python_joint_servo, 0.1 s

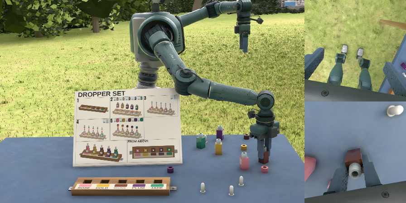R joints 33 54 -30 56 -119 81 -141, 453 -552 35, 0 0 -100, 78 63 0, 25. L joints 108 23 -95 91 -73 92 -112, 461 62 351, 0 0 -100, 0 -100 0, 110. Torso joints 475. Base. Camera 169 -1948 612, -9 96 -25, 100 8 -4
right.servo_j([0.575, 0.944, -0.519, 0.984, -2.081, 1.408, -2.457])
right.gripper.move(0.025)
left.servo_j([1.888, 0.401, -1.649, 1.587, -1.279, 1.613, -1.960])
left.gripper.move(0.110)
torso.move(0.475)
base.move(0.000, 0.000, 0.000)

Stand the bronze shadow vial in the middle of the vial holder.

right.servo_j([0.566, 0.955, -0.485, 1.020, -2.091, 1.443, -2.447])
right.gripper.move(0.016)
left.servo_j([1.888, 0.402, -1.649, 1.589, -1.278, 1.612, -1.959])
